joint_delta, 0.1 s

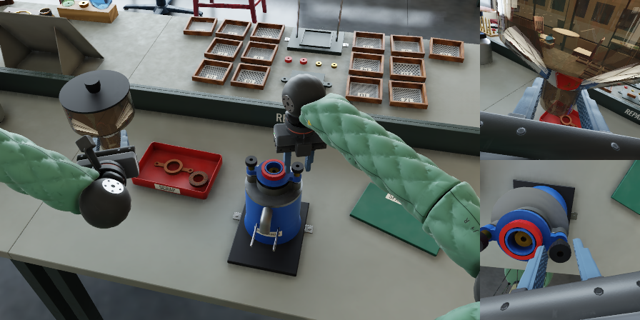R joints 108 42 -99 96 -77 91 -151, 818 -200 243, 0 0 -100, 40 -92 0, 37. L joints 133 36 -121 137 -137 109 -59, 668 180 371, 86 48 -16, 49 -87 0, 47. Torso joints 503. Base. Camera 103 -318 1016, 65 24 -72, 31 -95 -4

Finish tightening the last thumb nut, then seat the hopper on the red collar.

R502500498501501499546463 L500500500500499500500490
